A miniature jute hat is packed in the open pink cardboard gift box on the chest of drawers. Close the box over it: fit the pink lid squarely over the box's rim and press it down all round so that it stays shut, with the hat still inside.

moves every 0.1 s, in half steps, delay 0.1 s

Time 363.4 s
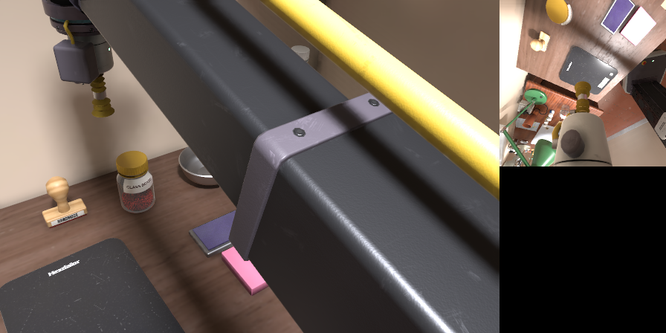C537 R457564356500600500599500483040e471522337

hold
R506502500
R516506498
R537516496
R560526494
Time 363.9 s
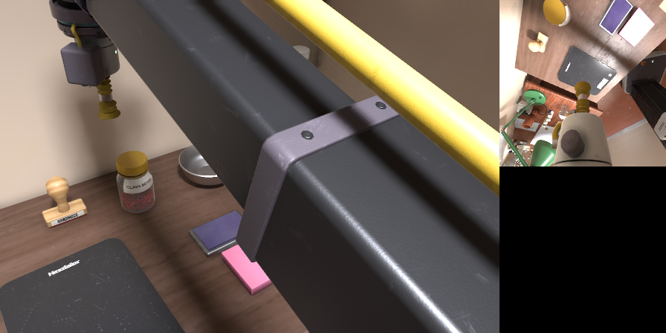C537 R459565356500600500599500483040e473523337

R579536493
R591546493
R593554492
R593560492
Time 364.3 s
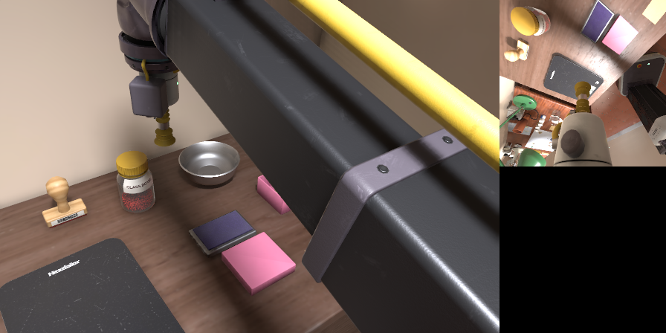C537 R476574355500600500599500483040e487529335

R587566492
R581572495
R573580495
R562588495
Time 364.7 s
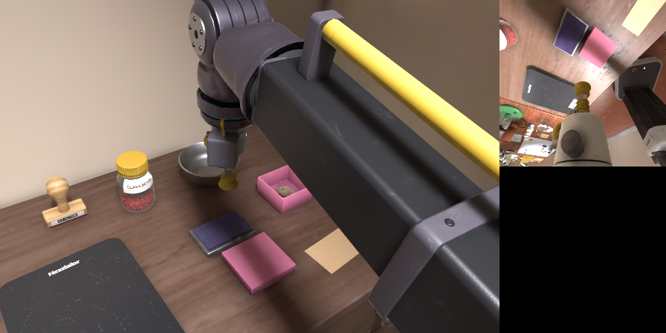C537 R494589353500600500599500483040e505542332

R547590495
R531586497
R516566498
R506542500
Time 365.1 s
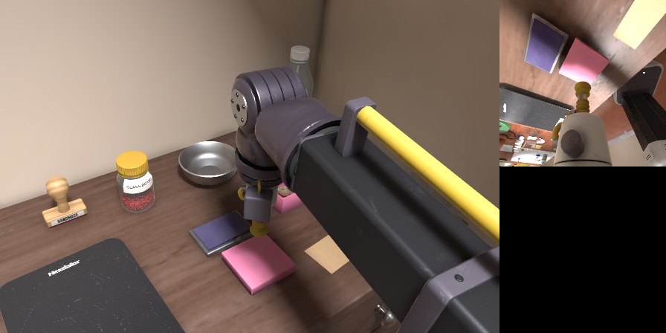C537 R503607352500600500599500483040e514559330

R503520501
R500508500
R500504500
hold
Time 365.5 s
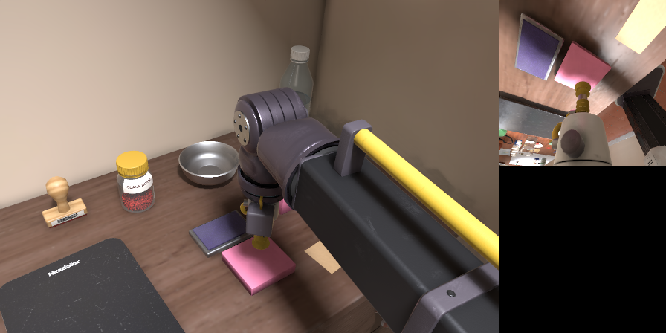C537 R504611352500600500599500483040e515564330

hold
R500500500500500500460
R500502500
R499508503
R499518503
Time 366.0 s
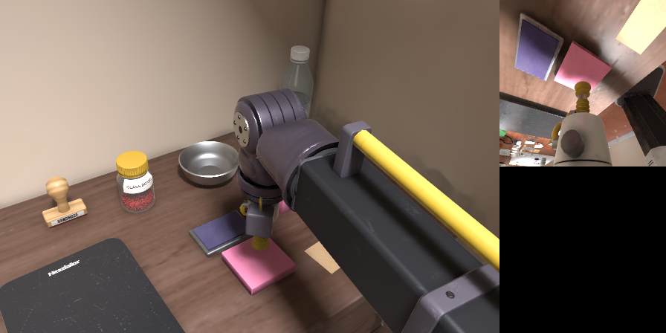C537 R504612352500600500599500483040e515565330

R499526503
R499528503
R501526502
R500520500
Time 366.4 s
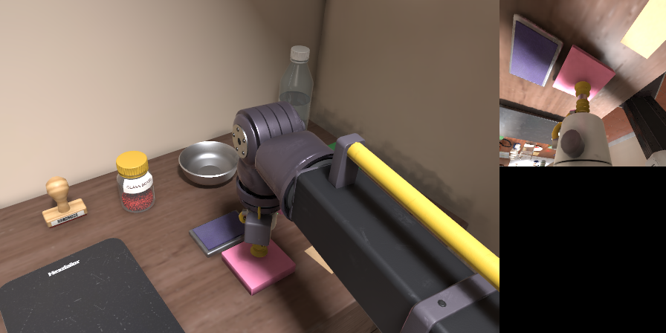C537 R503617353500600500599500483000e515569331

R500514500
R500510500
R500508500
hold
